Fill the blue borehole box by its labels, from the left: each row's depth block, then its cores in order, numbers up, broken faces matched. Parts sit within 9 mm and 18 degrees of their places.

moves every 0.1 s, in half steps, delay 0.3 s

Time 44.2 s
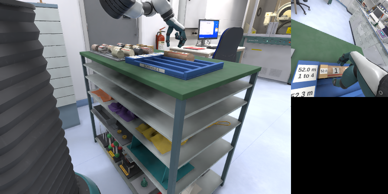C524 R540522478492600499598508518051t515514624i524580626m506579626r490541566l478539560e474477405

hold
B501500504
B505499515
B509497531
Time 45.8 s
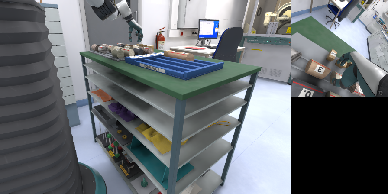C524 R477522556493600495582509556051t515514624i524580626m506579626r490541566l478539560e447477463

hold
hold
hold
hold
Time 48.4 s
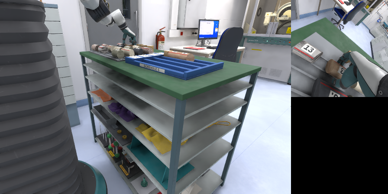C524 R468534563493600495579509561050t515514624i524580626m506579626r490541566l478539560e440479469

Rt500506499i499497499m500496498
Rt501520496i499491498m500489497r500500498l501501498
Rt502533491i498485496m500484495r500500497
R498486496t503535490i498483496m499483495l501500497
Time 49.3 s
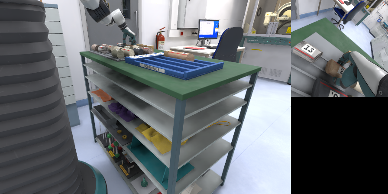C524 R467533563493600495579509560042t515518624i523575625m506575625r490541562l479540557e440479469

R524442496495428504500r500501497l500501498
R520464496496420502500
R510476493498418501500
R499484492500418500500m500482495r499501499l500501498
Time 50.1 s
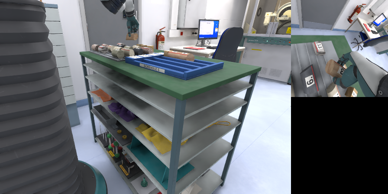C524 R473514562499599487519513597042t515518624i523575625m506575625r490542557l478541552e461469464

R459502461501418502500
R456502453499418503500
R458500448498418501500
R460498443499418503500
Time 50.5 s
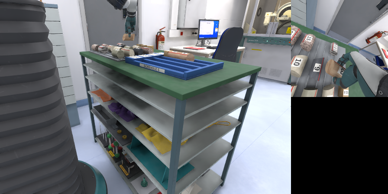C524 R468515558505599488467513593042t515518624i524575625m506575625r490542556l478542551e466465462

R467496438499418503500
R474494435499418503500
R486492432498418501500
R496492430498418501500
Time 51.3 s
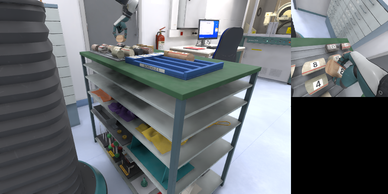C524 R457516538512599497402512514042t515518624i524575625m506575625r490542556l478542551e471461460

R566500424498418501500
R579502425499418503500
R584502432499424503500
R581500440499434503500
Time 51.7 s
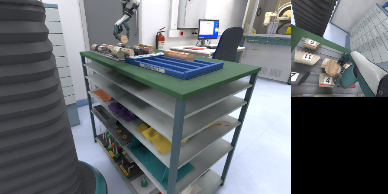C524 R464516525511599504409512461042t515518624i524575625m506575625r490542556l478542551e475458457

R565496453496448502500
R546494465496464502500
R526494478498478501500
hold
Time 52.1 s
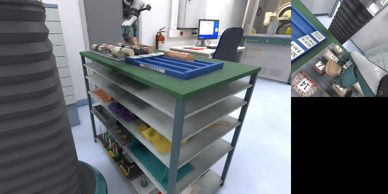C524 R479518513506599508439510422042t515518624i524575625m506575625r490542556l478542551e480451454

hold
hold
R498494494
B498497496
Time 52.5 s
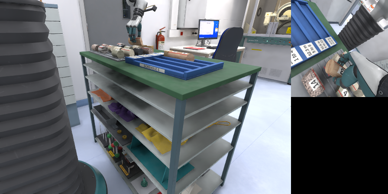C524 R485518509503600508454508412042t515518624i524575625m506575625r490542556l478542551e482448453

B495493489
B491487481
B487482474
B484478467
B481475461
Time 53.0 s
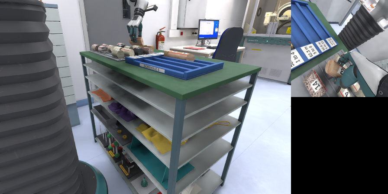C524 R488518508504600508452509413042t515518624i524575625m506575625r490542556l478542551e484448451

B479472458
B477470455
B477470453
B477471454
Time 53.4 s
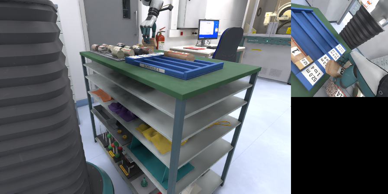C524 R511518495504600507444508417042t515518624i524575625m506575625r490542556l478542551e501448439

B479472456
B480473459
B482476463
B485480470
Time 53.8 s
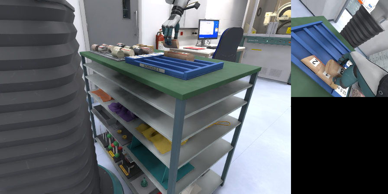C524 R540518473505600507434508426042t515518624i524575625m506575625r490542556l478542551e523448420

B489485476
B493490484
B497495493
hold
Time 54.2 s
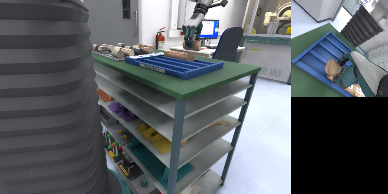C524 R562518453506600506426508433042t515518624i524575625m506575625r490542556l478542551e538448401

hold
hold
hold
hold
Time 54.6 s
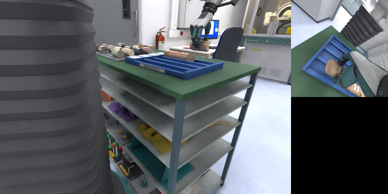C524 R567518447506600506424509436042t515518624i524575625m506575625r490542556l478542551e542448396

hold
hold
R495492498
hold
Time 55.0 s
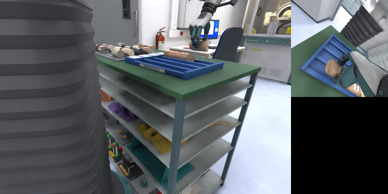C524 R566518448506600506424509435042t515518624i524575625m506575625r490542556l478542551e542448397

hold
hold
R494504496
R492516497
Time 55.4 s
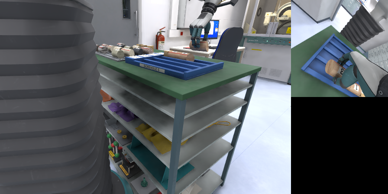C524 R566518447506600506424509435042t515518624i524575625m506575625r490542556l478542551e542448397

R492534497503498501500
R493544499
R493548499
R494544501
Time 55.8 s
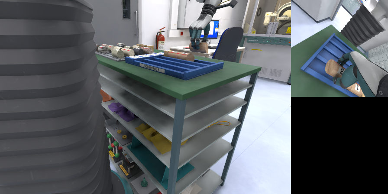C524 R566521447506600506424509435042t515518624i524575625m506575625r490542556l478542551e542450397

R492536501
R490526502
R492516501
R494508501
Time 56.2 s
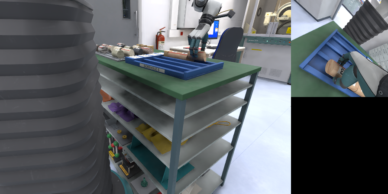C524 R566531448505600507425509435042t515518624i524575625m506575625r490542556l478542551e538460399

hold
hold
hold
R495496498t502519496i500491498m499490497
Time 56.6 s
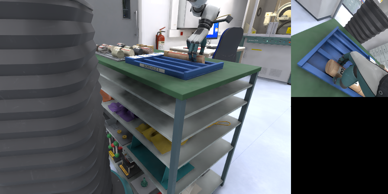C524 R565535449506600507425509435042t515518624i524575625m506575625r490542556l478542551e535465401

Rt500501500i500500501m500499500
Rt500498500i500502500m500502500
Rt500497500i500505500m500505500
Rt500496500i500506500m500505500r500499502l500499501
Rt500497500i500506500r500499504l501497503
Rt499500500l500499504
Rt500502500i499504500r500499506l500499503
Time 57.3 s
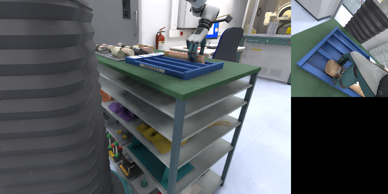C524 R565535449506600507425509435048t515515624i524577625m506577626r490542556l478542551e535465401

R497490497m500500499l500501504
R497476497t500501500r500499505
R488456503500502500500i500499500m500499500r500500502l501500502
R469436515498506501500i501496500r500500501l500500501
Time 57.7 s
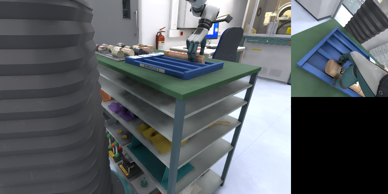C524 R565535449506600507425509435053t515513624i524582625m506580626r490541561l478540555e535465401

R442434531499512503500
R416446547498518505500l500499501
R405466553495530509500i500499500l501499502
R410482554489546515500l501499501
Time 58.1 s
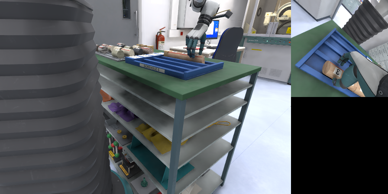C524 R563528450505600506424508436052t515514624i523582625m506580625r490540566l478540558e538460399

R419494550487550516500
R426500547489544515500
R437502540495530513500
R453502527498518510500
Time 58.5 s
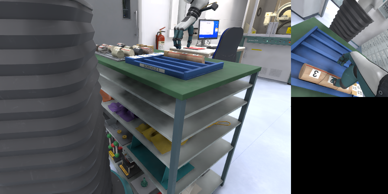C524 R547521459501600502413502451051t515514624i524580625m506579625r490540566l479539559e537460401

R471500514500510504500
hold
R496496500
hold
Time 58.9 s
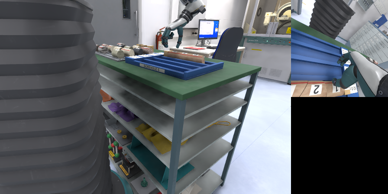C524 R534522467492600497404492473050t515514624i524580625m506579625r490540566l479539559e533465405

hold
hold
hold
R497498499
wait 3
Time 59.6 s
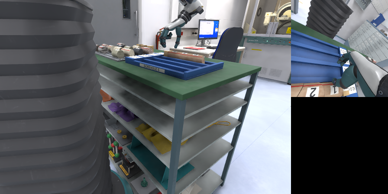C524 R533522468492600497404491474050t515514624i524580625m506579625r490540566l479539559e533466405

B501500501
B506502509
B515506524
B526510542
B534513555
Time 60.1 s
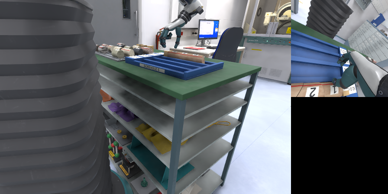C524 R533522468492600498404491474050t515514624i524580625m506579625r490540566l479539559e533466405

B540516564
R497498503 B543518569
B542517568
B536515560
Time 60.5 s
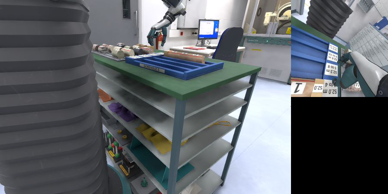C524 R513522493492600497408491462050t515514624i524580625m506579625r490540566l479539559e523467427

B528512547
B519508532
B509503514
hold
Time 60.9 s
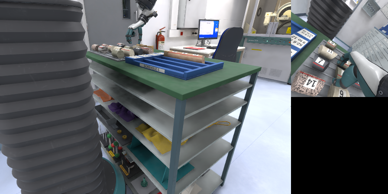C524 R478522525493600494417491445050t515514624i524580625m506579625r490540566l479539559e501466461

hold
hold
hold
hold
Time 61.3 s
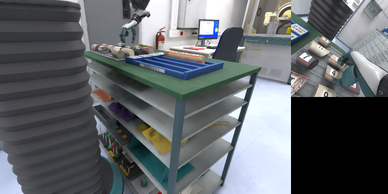C524 R471522529493600495419491442050t515514624i524580625m506579625r490540566l479539559e494465471

hold
hold
hold
R499508498t500498500i500502500m500502500
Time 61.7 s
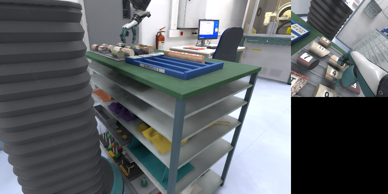C524 R471522529493600495419491442050t515514624i524580625m506579625r490540566l479539559e493466471

R496520502
R494534501500498500500
R494542501
R496540500
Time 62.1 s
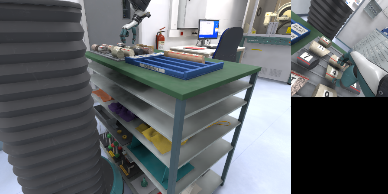C524 R471523529493600495419491442052t515513624i524580625m506580625r490540566l479539559e493466471

R497534499
R499522498
R499512498
R498504496
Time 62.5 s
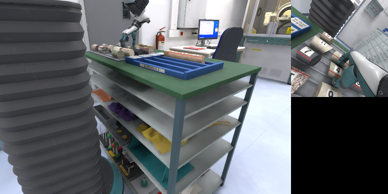C524 R471531530493600494420491441054t515512624i524581625m506581625r490540566l479539559e488472472

R498500496
hold
hold
Rt500505500i500495500m500495500
hold
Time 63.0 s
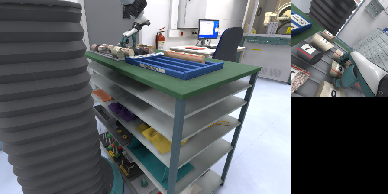C524 R471534530493600495420491441054t515512624i524581625m506581625r490540566l479539559e485473473

Rt500505500i500495500m500495500
Rt500504500i500495500m500501500
Rt500505500i499497500m500498500
Rt501519497i499492499m500491498r500501498l500500498
Rt503531492i498485497m500484496r500500497
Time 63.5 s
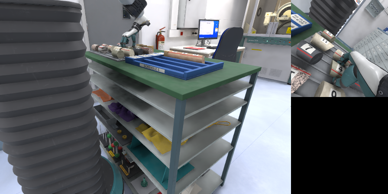C524 R471534530493600495420491441046t515516625i524577625m506577625r490540566l479539559e485474473

Rt504535489i498482496m500483495r500500497l501500497
R498486496t504536488i498480495m499481494r500500497
R500472496r500500497l501501498
R500446500500504500500r500500497l501501498
R498420505500510500500r500500497l500500498
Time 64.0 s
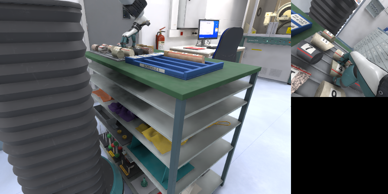C524 R471534530493600495420491441042t515519624i523576626m507576625r490540563l479539557e485474473

R495410519502528499500l500500498
R493424540501554497500r500501497l500500498
R491448556499574498500
R493468566499580498500
